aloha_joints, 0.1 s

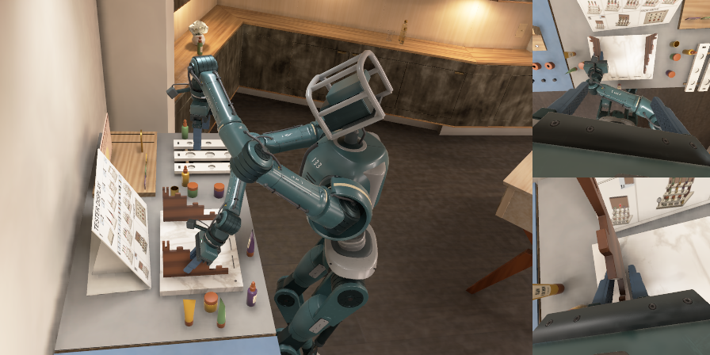R joints 84 -20 -110 68 55 -65 88, 473 212 48, 55 15 -82, 27 -96 0, 26. L joints 124 15 -86 64 116 -115 56, 466 82 452, 0 0 -100, 0 -100 0, 110. Torso joints 437. Base. Camera 231 1291 1188, 2 -82 -58, -99 -10 10
[2.169, 0.268, -1.495, 1.112, 2.023, -2.015, 0.971, 1.00, 1.468, -0.354, -1.919, 1.183, 0.952, -1.140, 1.528, 0.23, 0.437, 0.000, 0.000, 0.000]

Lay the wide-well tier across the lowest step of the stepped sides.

[2.169, 0.268, -1.495, 1.112, 2.023, -2.015, 0.972, 1.00, 1.484, -0.349, -1.905, 1.197, 0.961, -1.153, 1.523, 0.23, 0.437, 0.000, 0.000, 0.000]
